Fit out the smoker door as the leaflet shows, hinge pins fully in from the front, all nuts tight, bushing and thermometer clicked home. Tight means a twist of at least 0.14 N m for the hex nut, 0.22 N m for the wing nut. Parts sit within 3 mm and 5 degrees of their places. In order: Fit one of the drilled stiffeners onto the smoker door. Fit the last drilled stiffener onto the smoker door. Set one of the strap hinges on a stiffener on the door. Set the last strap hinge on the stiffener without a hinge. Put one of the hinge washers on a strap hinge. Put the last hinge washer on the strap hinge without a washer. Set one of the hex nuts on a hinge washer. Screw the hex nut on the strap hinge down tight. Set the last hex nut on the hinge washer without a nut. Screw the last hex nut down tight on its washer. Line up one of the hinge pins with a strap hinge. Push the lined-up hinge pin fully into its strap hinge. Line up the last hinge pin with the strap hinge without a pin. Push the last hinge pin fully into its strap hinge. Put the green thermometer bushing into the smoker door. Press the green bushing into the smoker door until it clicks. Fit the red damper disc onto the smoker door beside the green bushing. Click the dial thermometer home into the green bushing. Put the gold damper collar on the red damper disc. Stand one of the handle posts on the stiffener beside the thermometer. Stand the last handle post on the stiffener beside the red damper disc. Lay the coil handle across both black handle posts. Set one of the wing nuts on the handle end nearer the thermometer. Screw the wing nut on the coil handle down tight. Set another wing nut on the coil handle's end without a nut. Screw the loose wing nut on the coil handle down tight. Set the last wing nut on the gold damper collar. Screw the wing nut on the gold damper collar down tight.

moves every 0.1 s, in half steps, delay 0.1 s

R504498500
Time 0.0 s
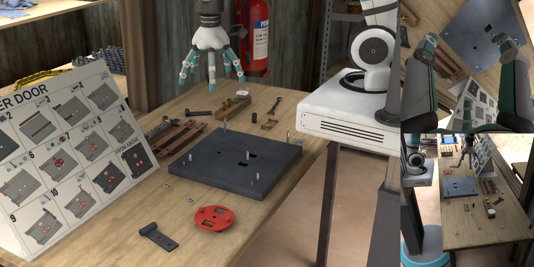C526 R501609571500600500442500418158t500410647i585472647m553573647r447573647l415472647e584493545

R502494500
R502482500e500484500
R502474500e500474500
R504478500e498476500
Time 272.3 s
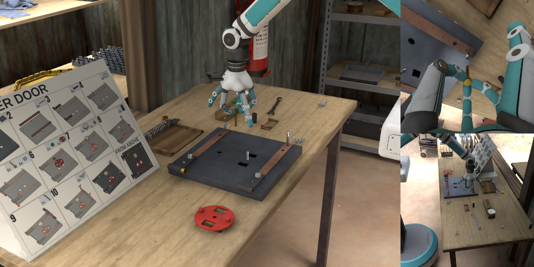C526 R521650594500600501580499560013t500486632i602467638m509512633r491511633l394466635e583523546

R495504417500490502500
R497504438500494500500
R499506460498496500500
R500510478
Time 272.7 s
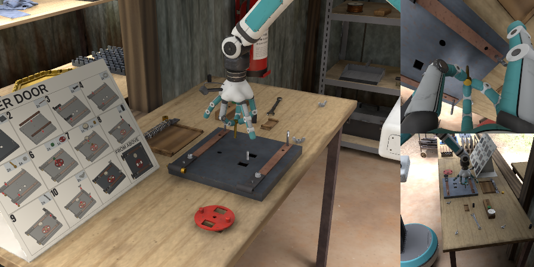C526 R520652577500600501576500565013t500486632i602467638m509512633r491511633l394466635e582518538

R501506492
R502502498
Rm500497499
hold
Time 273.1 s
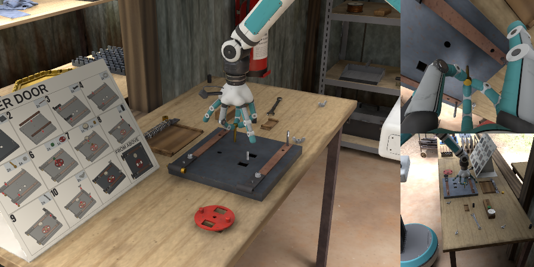C526 R519653575500600500575500566013t500486632i602467638m509512633r491511633l394466635e581518537

hold
hold
hold
R504498502
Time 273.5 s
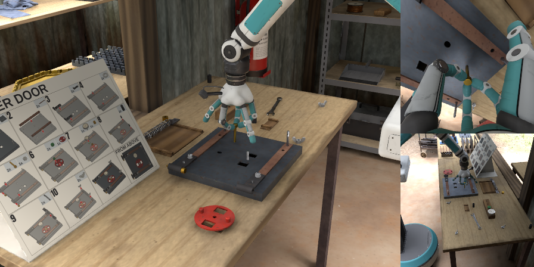C526 R519653575500600500575500566013t500486632i602467638m510512633r491511633l394466635e581518537

hold
hold
R502498500
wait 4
Rm498498498
hold
hold
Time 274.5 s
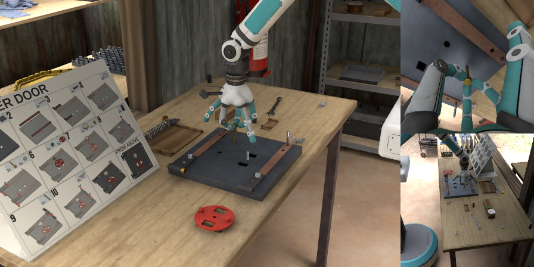C526 R520653575500600500575500566013t500486632i602467638m509512633r491511633l394466635e581518537

R506502497
R513506491
R521506488
R527506484
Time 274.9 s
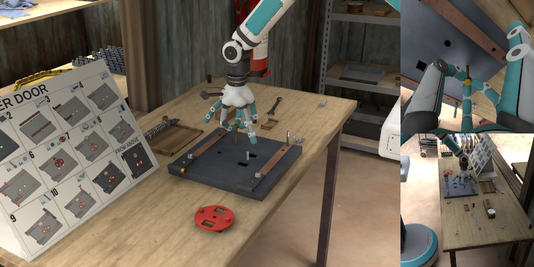C526 R521654574500600500575500566013t500486632i602467638m509512633r491511633l394466635e581518537

R534504483
R538502479
R540504477
R540506477
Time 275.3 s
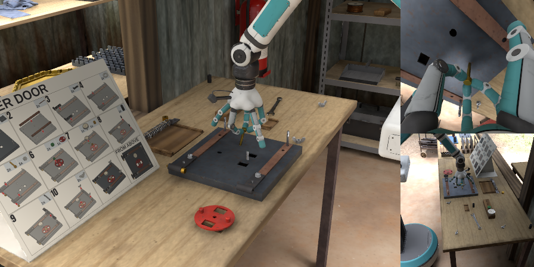C526 R527655570500600500575500566013t500486632i602467638m509512633r491511633l394466635e584515536

R540510479
R538514479
R536518481
R532522483
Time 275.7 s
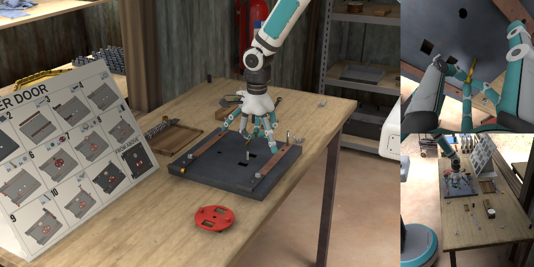C526 R535658566500600500575500566013t500486632i602467638m509512633r491512633l394466635e586512534

R527526486
R521528488r501499499
R515522491
R510516495
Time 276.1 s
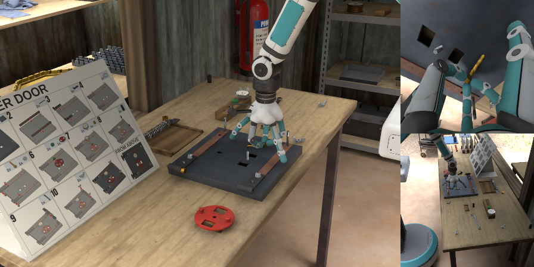C526 R541664562500600500575500566012t500486632i602467638m509512632r491511633l394466635e585513535

R508512499
R504508500
R504506498
hold
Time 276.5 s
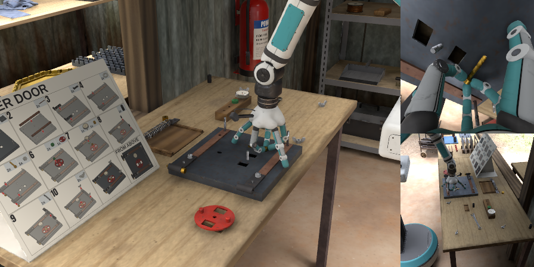C526 R542666562500600500575500566012t500486632i602467638m509511632r492511632l394466635e584514536

hold
hold
R502498500500500500500
hold
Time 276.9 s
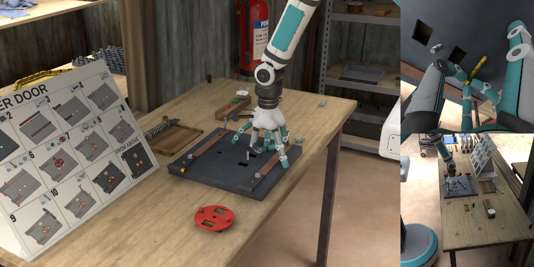C526 R542667562499600500576500566012t500486632i602467637m509512632r492511632l394466635e584514536

hold
hold
R502498500
hold
Rm499499500r501499499
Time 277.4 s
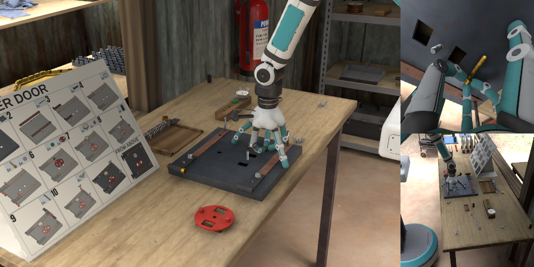C526 R542666562500600500576500566012t500486632i602467637m509512632r492511632l394466635e584514536

hold
hold
R504502500t500501500m500500499r500499500
Rt500499500r500501500
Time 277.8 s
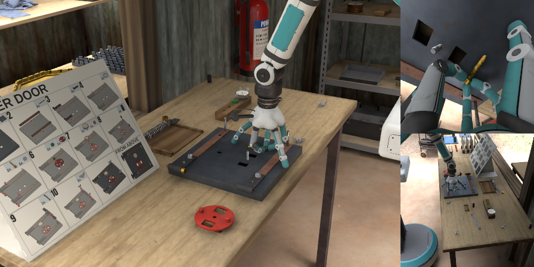C526 R542666562500600500576500566012t500486632i602467637m509512633r492511632l394466635e584514535

R504498500m501501500r499501500
R502492500500496498500t500498500
R500486504500488498500t500498500m501501500r499502500
R496482506500480500500t500496500i501500500m502503500r497504500
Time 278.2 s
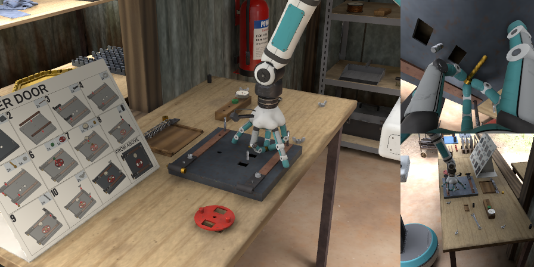C526 R542666562500600500575500566014t500485632i602467637m509513632r491511632l394466635e584514535

R489484509500474502500t500496500i506498496m502504500r497504500l497499497
R485490513500470500500i508497494r498504500l495498496
R485496513500470500500i507497494l495498495
R485500509500474500500i505498495l496499496
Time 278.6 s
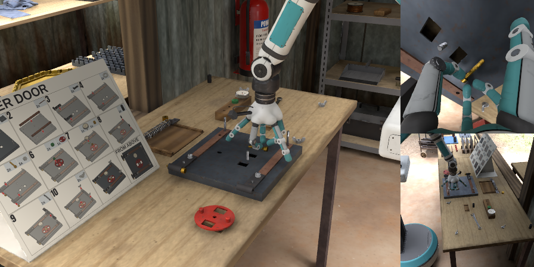C526 R539663563500600500561500579022t500481632i607466635m511516632r488515632l392465633e585513535

R494500505500486500500t500499500i504499497l497499497
R500500502
Rl496499496
Rl496499496
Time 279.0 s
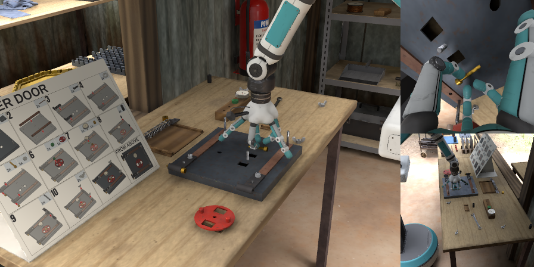C526 R537663565500600500551500586024t500480632i613464629m512517632r488517632l390464632e584515536

hold
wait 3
R502508500500494500500t500501500m499498500r501498500l498499498
R502516498500490502500m500499500r500499500
R502516498t500503498i498500502m498497498r502497498l500500499
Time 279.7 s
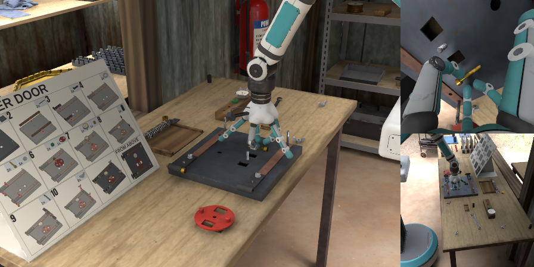C526 R537664565500600500550500587024t500480632i613464629m511516632r488516632l389464631e583515536

R502512500t500502500i500500499m499499500r501499500l498499498
R502508500t500502499i499500500m499498499r501498499l498499498
Rt500499501i501500499m500500501r500500501
Rt500501500i502499498m500499500r501499500
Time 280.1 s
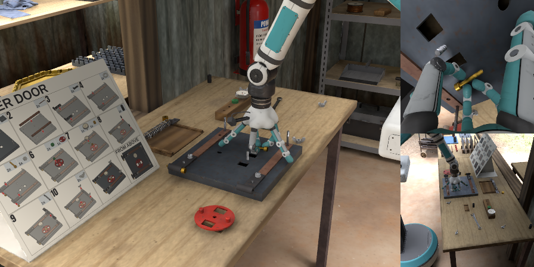C526 R537668565500600500548500588019t500482631i610464631m510514632r490514632l390464632e582517537

Rt500504498i501500499m498497498r502497498l501500501
Rt500502501i503499497m499499501r501499501l498500498
Rt500503501m498497501r502497501
Rt500503502m498498502
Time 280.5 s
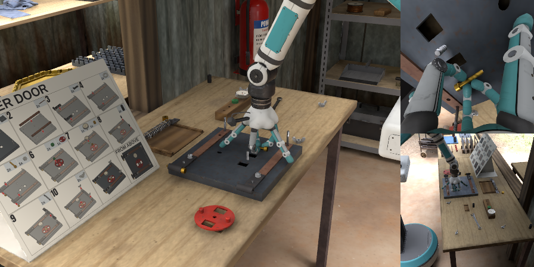C526 R537668564500600500548500588015t500484631i609465633m509513632r491513632l389464631e582517537

Rt500504501m497496501r503496501
Rt500504500m497496500r503496500
Rt500505500m497496500r503496500
Rt500501499m499499499r501499499
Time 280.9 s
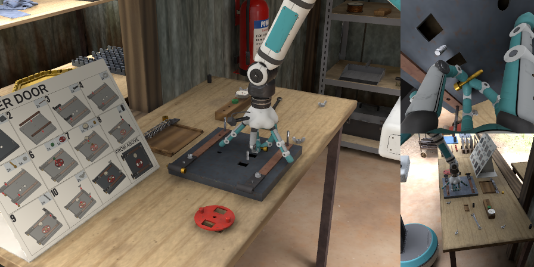C526 R537667565499600500548500588007t500488633i610464632m507509633r493509633l390465632e582517537

Rt500504497i501500499m498497497r502497497l499499499
Rt500506494i498501501m496495494r504495494l502500501
R502502500t500508493i495502504m495494494r505494494l505501504
Rt500507494i494502505l507502505
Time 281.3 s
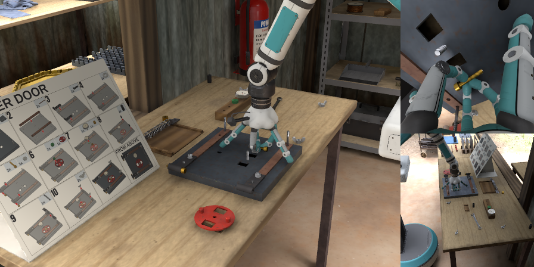C526 R537668564500600500548500588006t500489632i608465634m507508632r493509632l391465633e582517537

Rt500507495i494502504l506502505
Ri495501504l506502505
Ri495501504l506502505
hold
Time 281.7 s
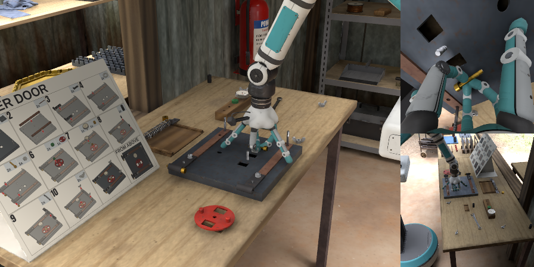C526 R537667564499600500548501588005t500490632i605466636m507508632r493509632l392465634e582517537

hold
R504492500500500498500
R504478500
R504460500i496501503m494495495l506502505
R503448492500504500500l506502504
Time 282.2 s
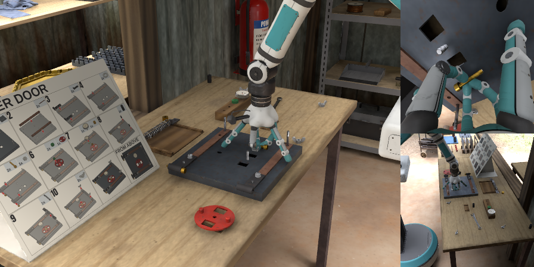C526 R537665564500600500548500588005t500490632i602467639m507508632r493509632l397467637e583516536

R500452452502510500500l504501503
R496466409502514502500r505494495l501500501
R496482383502516502500
R496494377502518502500
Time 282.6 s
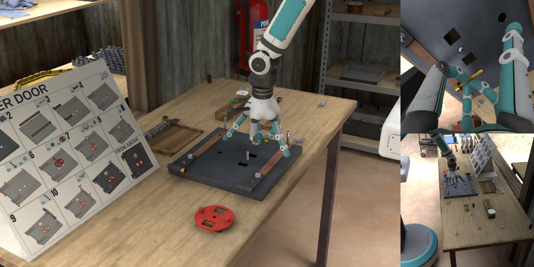C526 R537656554499600501553500585005t500490632i600467640m507508632r493509632l403469642e587508528

R497498375502516502500
R497498375500516502500
R497498375500516502500
R499500375500516502500
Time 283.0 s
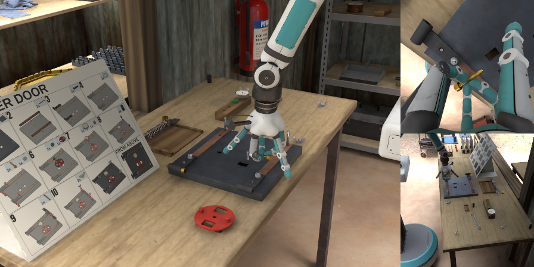C526 R535656527498600503563499577005t500490632i600467640m507508632r493509632l402468642e587504514

R498502379500516502500
R498506387500516502500
R499524424500514502500
R501540462500510502500
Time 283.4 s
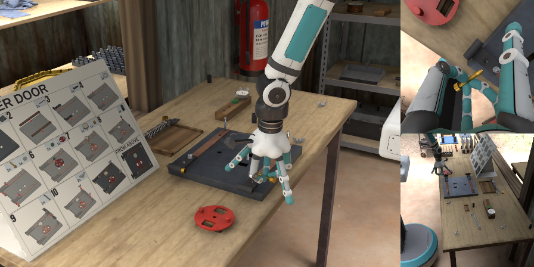C526 R535656501497600505572499569005t500490632i600467640m507508632r493509632l402468642e585504500

R503542488
R502534498
R502518500
hold
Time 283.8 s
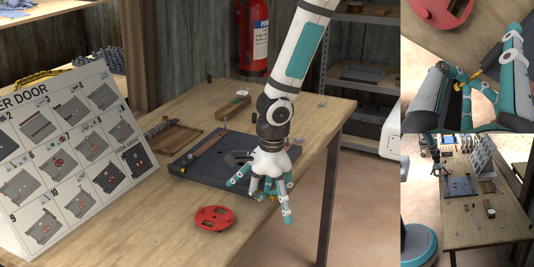C526 R534665496497600505575499566005t500490632i600467640m507508632r493509632l402468642e579510496

hold
Rm493496495r506494494
hold
R502498502
hold
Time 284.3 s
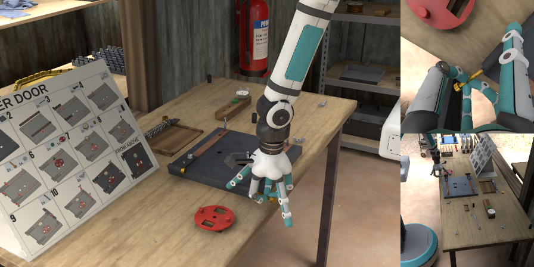C526 R534666496497600505575499566005t500490632i600467640m507508632r493509632l402468642e579510496

hold
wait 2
R496496500502516502500
R490496499504530504500
R490498499502528504500
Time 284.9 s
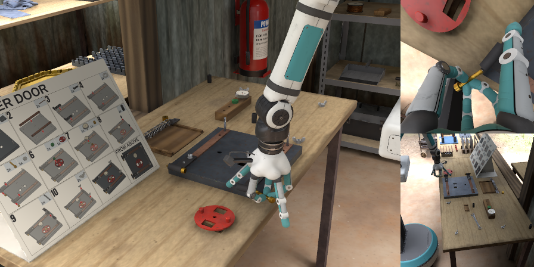C526 R533665496496600506580499560005t500490632i600467640m507508632r493509632l402468642e579510496

R494498501500518502500
R496496502
R498496502500502500500
R500498500
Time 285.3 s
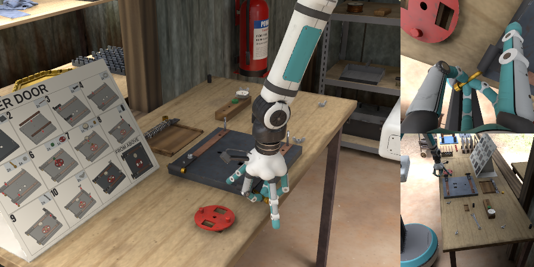C526 R532665496496600507586500551005t500490632i600467640m507508632r493509632l402468642e578511496

R500498500
R498498498500498500500
R500498498500494500500
R504498502500482502500
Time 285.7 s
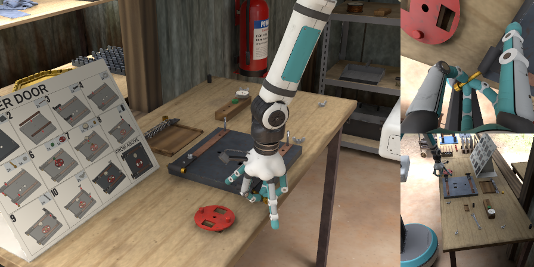C526 R531665496496600507586500551005t500490632i600467640m507508632r493509632l402468642e578511496

R505498506500470502500
R507498509500464500500
R507498509500462500500
R507498511500462500500t500506496m492496495r507494494
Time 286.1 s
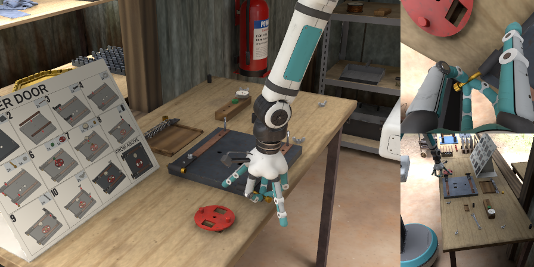C526 R532666497494600506572500569005t500490632i600467640m507509632r493509632l402468642e578510496

R507498513500466500500r505494494
R505498512500474500500
R503498508500482500500
R504498504
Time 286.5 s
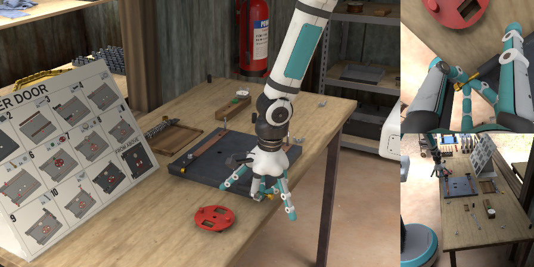C526 R532666499493600504555500584005t500490632i600467640m506509633r493509633l402468642e579510498

hold
hold
R498498504
R491498507
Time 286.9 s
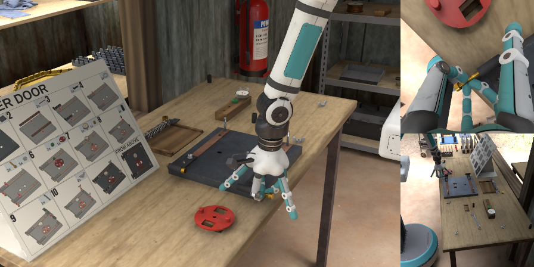C526 R532666499493600504553500585005t500490632i600467640m506509633r493509633l402468642e579510499

R491498507
R496498506
R498498504
Rt500506496r507493493
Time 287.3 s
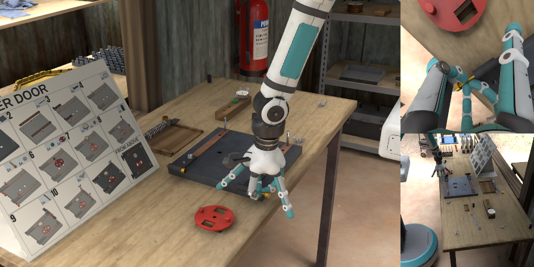C526 R530666501493600504553500585005t500490632i600467640m506509633r493509633l402468642e578510499

hold
hold
R504496500500498500500t500503498m496498497r503496497l499500499
Rt500500499m499500500r500499500l499500500
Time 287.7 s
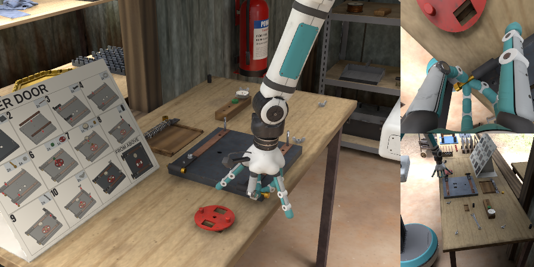C526 R530666501493600504553500585005t500490632i600467640m506509633r493509633l402468642e578511499

R502498500t500499500m500501500r500501500
Rm501501500r499501500
Rt500499499
Rm501501499r499501499l501500501
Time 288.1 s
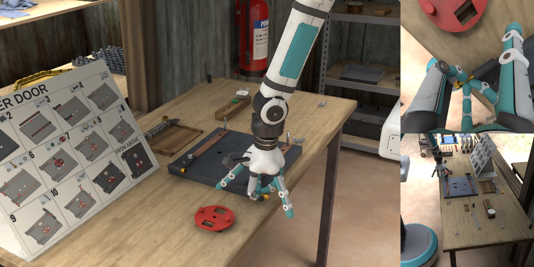C526 R530666501493600504552500585008t500488632i600467640m507510633r492510633l402468641e578510499

Rt500495500i501500499m503504500r497504500l500500501
Rt500492501i506498495m505507500r496507500l493497495
Rt500491501i505498496m505507500r496507500l489496492
Ri512496490l491497493
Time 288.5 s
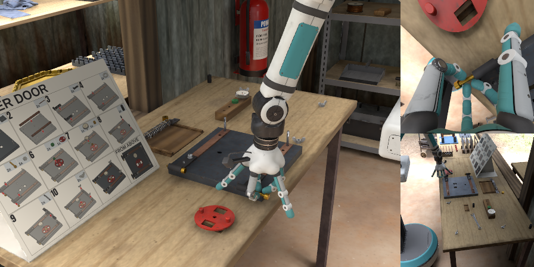C526 R530665501493600504552500585019t500482632i600467640m510514633r489514633l400467640e578510499

Rl495499496
Rl496499497
R504494502i507498494l496499497
R504490502i506498494
